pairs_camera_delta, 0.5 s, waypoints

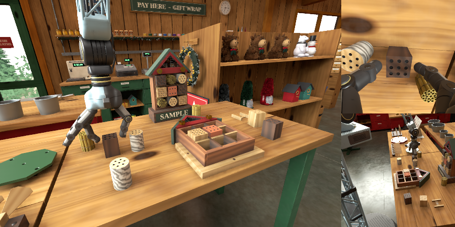R -219 75 561, 2 95 32, -92 14 -38, 64, tips 0 -45 176, 30 124 157, 0 43 178, -30 125 157. Base. Camera 325, -5 -94 -33

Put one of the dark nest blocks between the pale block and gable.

position x=+0 y=+2 z=+1 rotation rx=+0.1 ry=-0.1 rz=+0.2 grip=-17 thumb thumb_x=+0 thumb_y=+9 thumb_z=+0 index index_x=+0 index_y=+0 index_z=+0 middle middle_x=+0 middle_y=-9 middle_z=+0 ring ring_x=+0 ring_y=+0 ring_z=+0 | base forward=+0 left=+0 turn_left=+0.0
